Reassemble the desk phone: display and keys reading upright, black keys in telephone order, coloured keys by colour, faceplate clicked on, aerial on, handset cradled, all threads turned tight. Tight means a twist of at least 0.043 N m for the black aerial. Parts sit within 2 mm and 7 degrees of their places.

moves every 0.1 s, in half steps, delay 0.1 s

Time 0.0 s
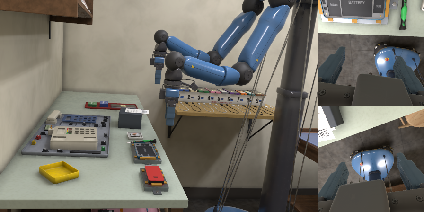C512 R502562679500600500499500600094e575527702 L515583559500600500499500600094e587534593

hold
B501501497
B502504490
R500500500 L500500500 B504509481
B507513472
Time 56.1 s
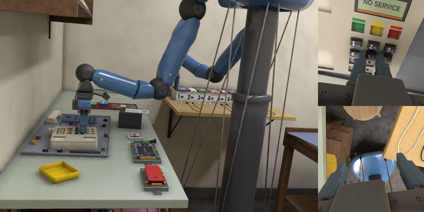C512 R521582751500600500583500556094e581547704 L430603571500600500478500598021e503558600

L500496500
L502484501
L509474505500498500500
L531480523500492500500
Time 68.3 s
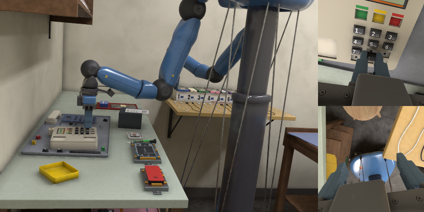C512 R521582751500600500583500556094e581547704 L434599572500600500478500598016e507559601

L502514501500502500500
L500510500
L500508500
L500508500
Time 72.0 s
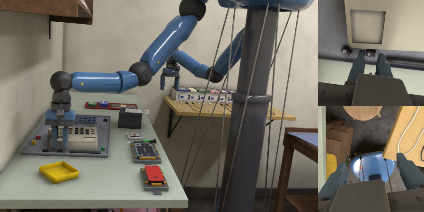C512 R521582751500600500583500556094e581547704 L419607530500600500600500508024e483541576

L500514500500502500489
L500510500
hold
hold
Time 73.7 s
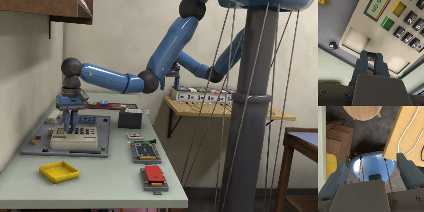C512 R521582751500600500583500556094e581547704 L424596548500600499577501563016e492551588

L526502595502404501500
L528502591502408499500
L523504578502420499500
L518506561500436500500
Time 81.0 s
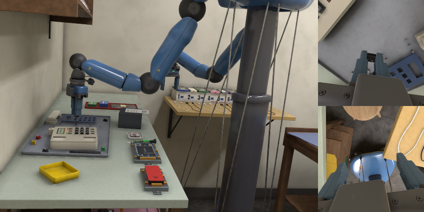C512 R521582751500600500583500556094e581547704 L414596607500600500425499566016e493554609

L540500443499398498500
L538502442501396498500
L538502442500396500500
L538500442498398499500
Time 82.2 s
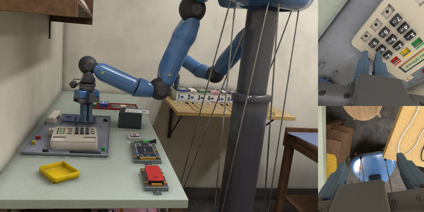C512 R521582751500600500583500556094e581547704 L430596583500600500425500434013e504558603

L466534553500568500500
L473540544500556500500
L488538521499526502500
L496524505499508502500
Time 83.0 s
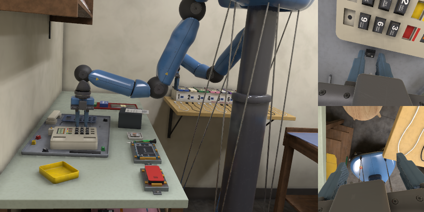C512 R521582751500600500583500556094e581547704 L423606593500600500404500474025e502558606

L502514499500502500500
L502516499
L501516498500502500489
L501510498
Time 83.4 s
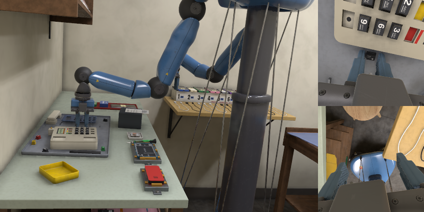C512 R521582751500600500583500556094e581547704 L424609593500600500403500474025e502558606

hold
hold
hold
hold
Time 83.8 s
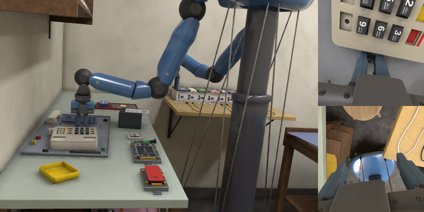C512 R521582751500600500583500556094e581547704 L424610593500600500403500475017e502558606

L500496500
L500482500500500500496
L502464499500496500500
L507450490500482500500
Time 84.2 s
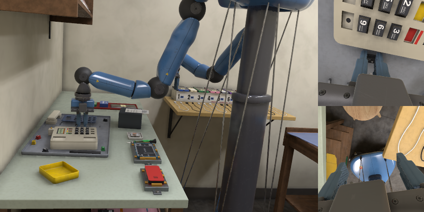C512 R521582751500600500583500556094e581547704 L424609593500600500403500475017e502558606

L515444477500464500500
L522456467500446500500
L527474458501432498500
L534488447501418498500
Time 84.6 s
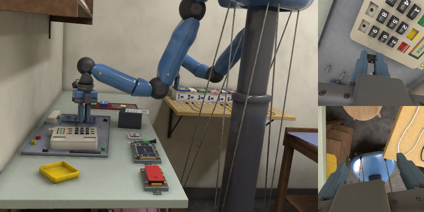C512 R521582751500600500583500556094e581547704 L427597587500600500417500445016e503558605

L538498442500408500500
L538500442500406500500
L537500444500408500500
L533502451498420499500
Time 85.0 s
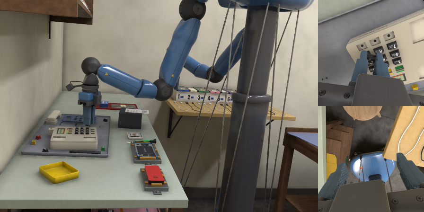C512 R521582751500600500583500556094e581547704 L435596574500600501472501404016e507559602

L528506460498434499500
L519510470500452500500
L512512481500468500500
L507508492500484500500
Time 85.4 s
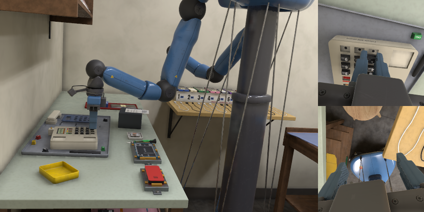C512 R521582751500600500583500556094e581547704 L441598566500600500518501402016e510560600

hold
L500500500
hold
L500500500
L500508500
L502514501499502498500
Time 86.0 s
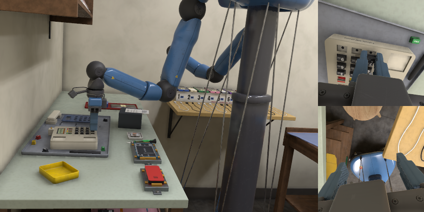C512 R521582751500600500583500556094e581547704 L441599565500600500522500402016e511560600

L502512501
L500508500500500500500
L500508500
L500508500
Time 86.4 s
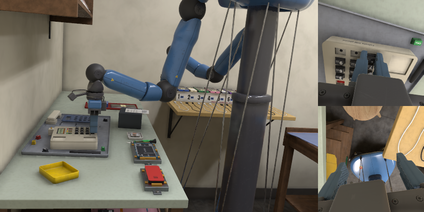C512 R521582751500600500583500556094e581547704 L441601566501600500521500402016e511560600

L500508500
hold
hold
L500500500
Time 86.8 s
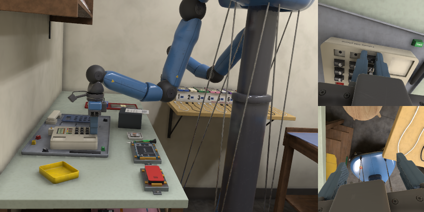C512 R521582751500600500583500556094e581547704 L442603566500600500521500402016e511560601

L500500500499500502510
L500500500499500502505
hold
hold
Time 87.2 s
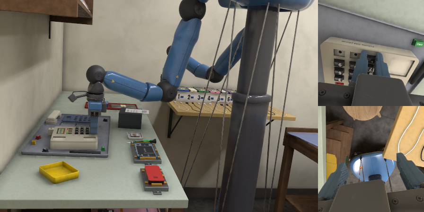C512 R521582751500600500583500556094e581547704 L441603566500600500521500402022e511560601

hold
hold
L501496498
L501486498500504500500
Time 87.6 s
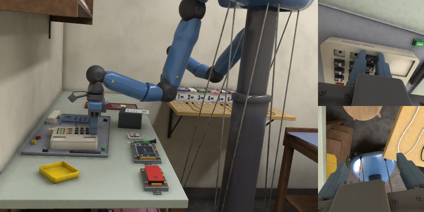C512 R521582751500600500583500556094e581547704 L441603566500600500521500402021e512560601

L499478498500512500500
L493482494501526498500
L489492488501544498500
L486498483500566500500
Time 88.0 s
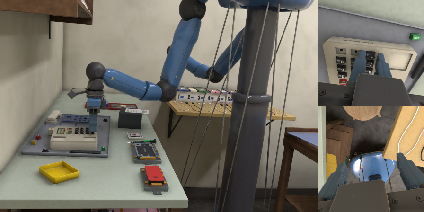C512 R521582751500600500583500556094e581547704 L441599565500600500511500401021e510560600

L483498480500582500500
L480498477500590500500
L478500477500596500500
L480500477502598501500
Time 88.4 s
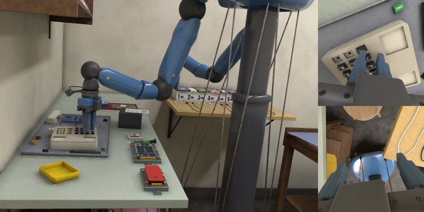C512 R521582751500600500583500556094e581547704 L437599561500600500453500412021e506558597

L480498477502598501500
L480498477500598500500
L480500475500596500500
L478500475500598500500
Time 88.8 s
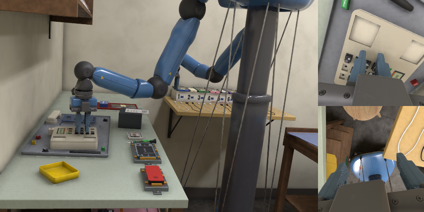C512 R521582751500600500583500556094e581547704 L432599555500600500405501468021e500556593

L478498477500598500500
L480498477499598502500
L480500477499598502500
L480500477500596500500
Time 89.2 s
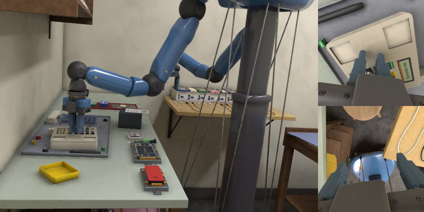C512 R521582751500600500583500556094e581547704 L427599550500600500409500542021e495553590

L480498475500596500500
L480498475500598500500
L478498477500598500503
L478500477500598500500
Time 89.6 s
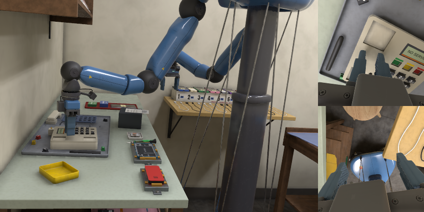C512 R521582751500600500583500556094e581547704 L422599545500600500463500593021e490549586

L480500477500598500500
L480498477500598500500
L480498475499596502500
L480500475499596502500
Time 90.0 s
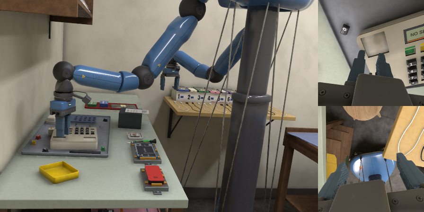C512 R521582751500600500583500556094e581547704 L418599540501600500528500596024e485544582

L478500475500598500500
L478498477500598500500
L480498477500598500500
L480498477500598500500
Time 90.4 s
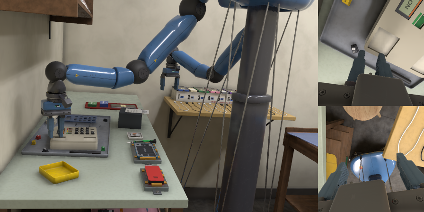C512 R521582751500600500583500556094e581547704 L412599534500600500591499542024e479538577

L480498477499596502500
L481500480499586502500
L485502481500576500500
L489512486500554500500
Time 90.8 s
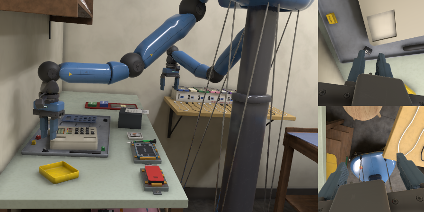C512 R521582751500600500583500556094e581547704 L408599529500600500596500472024e474531573

L492524491499534502500
L497530497499516502500
L501530498500504500500
L500518500
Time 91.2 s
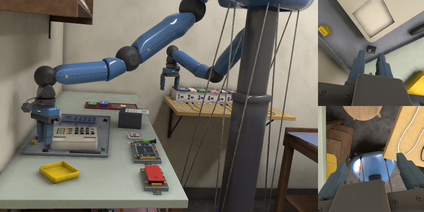C512 R521582751500600500583500556094e581547704 L406604527500600500584500445024e471526570

hold
hold
hold
L502506501
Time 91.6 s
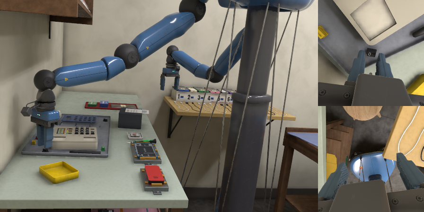C512 R521582751500600500583500556094e581547704 L406606527500600500584500445024e470524570

L502514501
L500516500
L498512499
L500506500
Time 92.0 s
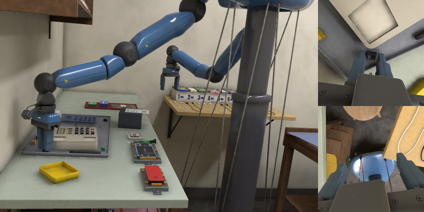C512 R521582751500600500583500556094e581547704 L406609527500600500584500445024e468522569

hold
hold
L500502500500500500489
hold
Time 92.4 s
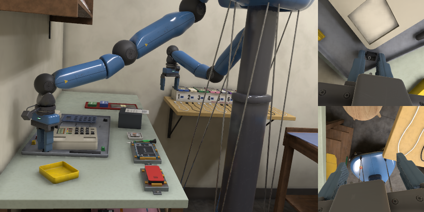C512 R521582751500600500583500556094e581547704 L406610527500600500584500445024e468521568

hold
hold
hold
hold
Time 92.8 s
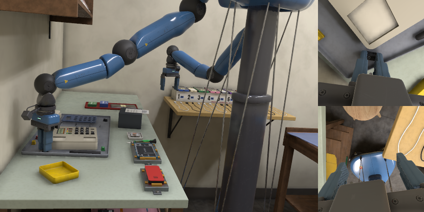C512 R521582751500600500583500556094e581547704 L406610527500600500584500445017e468521568

hold
L500500500500500500496
hold
hold
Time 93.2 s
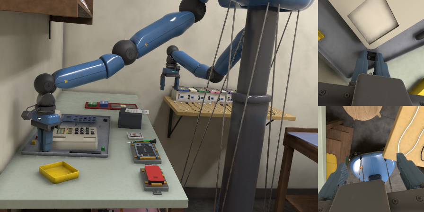C512 R521582751500600500583500556094e581547704 L406610527500600500584500445017e468521568

L500484500
L501464502500498500500
L507450510500486500500
L515444519500470500500
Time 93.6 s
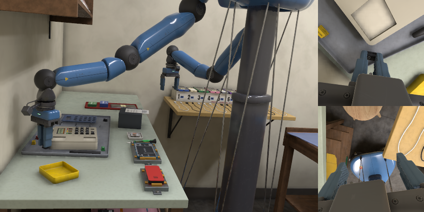C512 R521582751500600500583500556094e581547704 L406606528500600500584500446016e470525570

L524454532500454500500
L531472542500440500500
L539488553501424498500
L545496561502410499500
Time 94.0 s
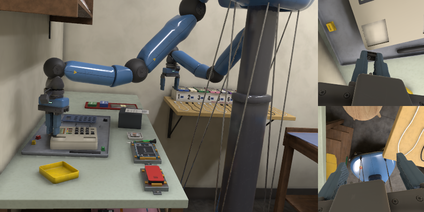C512 R521582751500600500583500556094e581547704 L412596535500600499599500484016e479538577

L547500566502400501500
L551500569500396500500
L552500571501396498500
L550500571502396499500
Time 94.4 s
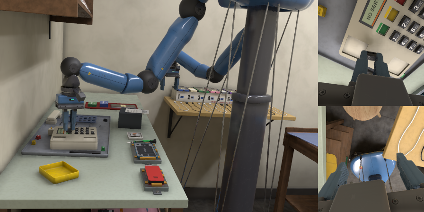C512 R521582751500600500583500556094e581547704 L423596550500600499582501557016e491550588

L551502569502396499500
L551502569500398500500
L546502563500404500500
L540502555502416499500
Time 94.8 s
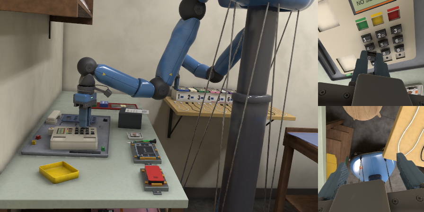C512 R521582751500600500583500556094e581547704 L434596565500600499518501598016e503557597

L528508539502442499500
L517516522500468500500
L506512508500484500500
L501504502
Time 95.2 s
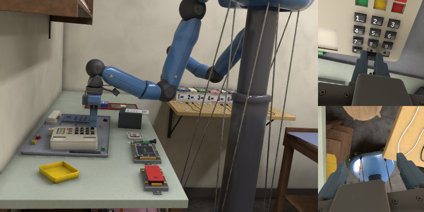C512 R521582751500600500583500556094e581547704 L440598573500600500480500598016e511560602

hold
L500500500
hold
L500506500
L501514498
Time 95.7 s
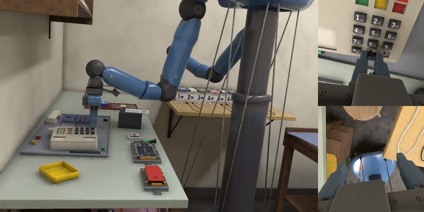C512 R521582751500600500583500556094e581547704 L440598573500600500479500598016e511560602

L501514498
L500510500
L500508500
L500508500
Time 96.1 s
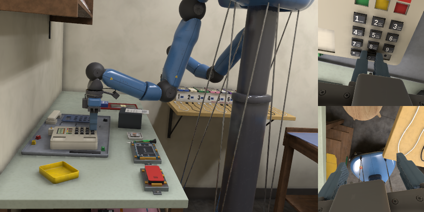C512 R521582751500600500583500556094e581547704 L440601573500600500479500598016e511560602

hold
hold
L500500500500500500510
L500500500500500500505
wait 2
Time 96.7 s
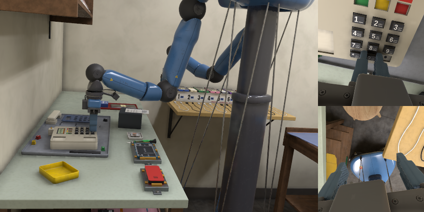C512 R521582751500600500583500556094e581547704 L439602573500600500479500598016e512560603

hold
hold
hold
L502486501
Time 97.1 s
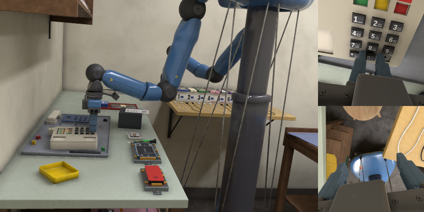C512 R521582751500600500583500556094e581547704 L439602573500600500479500598021e512560603

L502472509500496500500
L500472544500484500500
L499480581500468500500
L502490609500458500500
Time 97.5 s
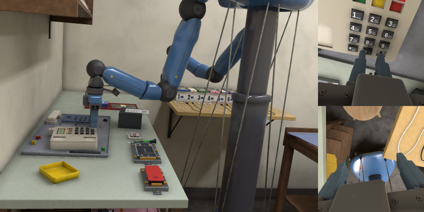C512 R521582751500600500583500556094e581547704 L440598577500600500473500596021e512560604

L502496623500452500500
L503500626502450501500
L503500626502450501503
L501500625502450501500
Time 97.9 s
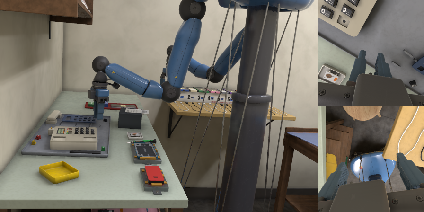C512 R521582751500600500583500556094e581547704 L440596603500600499441501581021e516562610

L500500627502450501500
L500502627502450501500
L502504623502450499500
L501520602502460499500
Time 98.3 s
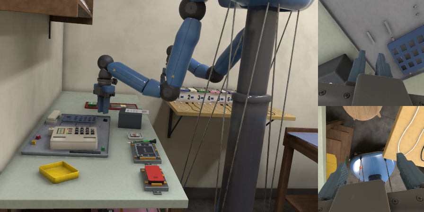C512 R521582751500600500583500556094e581547703 L440597631500600499415500553024e515561615

L501540575502470501500
L500544542502482501500
L500538513
L500522500
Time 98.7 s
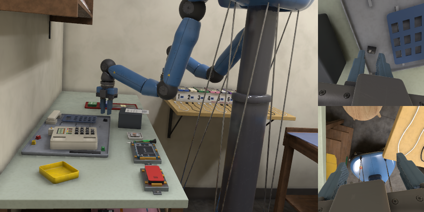C512 R521582751500600500583500556094e581547704 L441604648500600499405501532024e513561619

hold
hold
hold
L500506500
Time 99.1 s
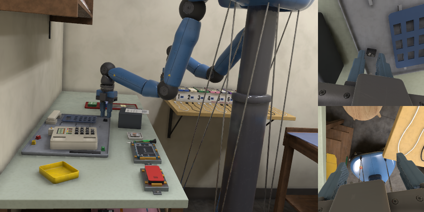C512 R521582751500600500583500556094e581547704 L441606648500600500405500531024e514561618

L498514499
L499516498
L501512498
L502506501
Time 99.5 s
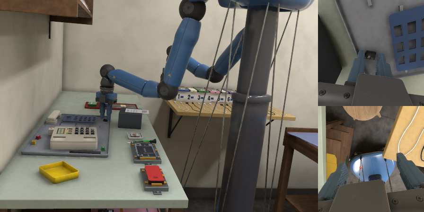C512 R521582751500600500583500556094e581547704 L441609648500600500405500531024e514561618

hold
hold
L500502500500500500489
hold
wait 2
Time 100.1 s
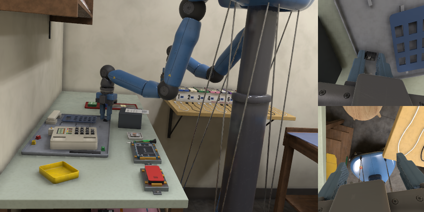C512 R521582751500600500583500556094e581547704 L441610648500600500405500532024e514561618

hold
hold
L498486499500500500496
L498470491500504500500
L498462458500518500500
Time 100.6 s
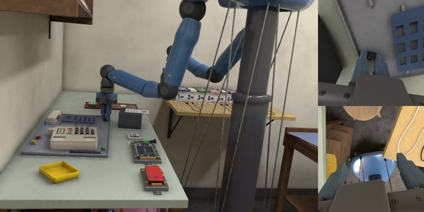C512 R521582751500600500583500556094e581547704 L441608648500600500405500532017e514561618

L498464420500534500500
L498476393500546500500
L498486379498552499500
L497490374498554499500
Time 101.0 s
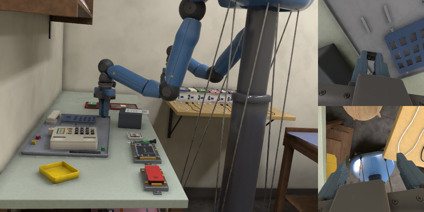C512 R521582751500600500583500556094e581547704 L440601633500600501415500553016e516561615

L495492374498556499500
L495494374498556499500
L496492376498554499500
L496492384498550501500
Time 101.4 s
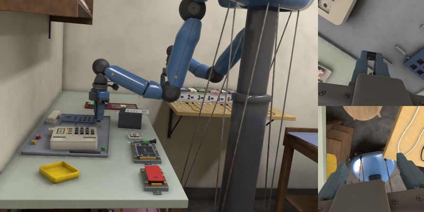C512 R521582751500600500583500556094e581547704 L439599608500600501440499580016e516561610

L497494395498544501500
L497498424498532499500
L496500455498520499500
L499500481498510499500
